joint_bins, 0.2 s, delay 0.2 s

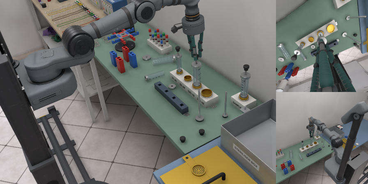R joints 16 -14 75 28 -27 88 -42, 742 -67 231, 5 -2 -100, 24 -97 3, 24. Torso joints 923. Base. Camera -49 -1159 1069, 31 73 -60, 87 -47 -13

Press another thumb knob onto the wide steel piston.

134 120 125 135 130 123 132 78 128 128 128 128
